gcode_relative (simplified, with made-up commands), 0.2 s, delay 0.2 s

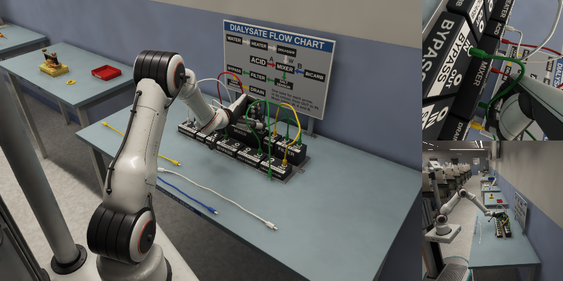R 764 323 112, 81 -46 -36, 51 86 3, 0, tips 25 54 154, 26 78 156, 9 62 94, -14 60 83, -31 57 76. Base. Camera -34 -521 836, 44 69 -57, 82 -56 -5

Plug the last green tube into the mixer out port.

G91 G1 X0.0 Y0.0 Z0.0 A0.0 B0.0 C0.0 S10.9
M100 (thumb) 0.0 -0.9 -0.4
M100 (middle) 0.6 0.6 0.9
M100 (ring) 0.1 -0.5 3.4
M100 (little) -0.5 -0.1 2.4
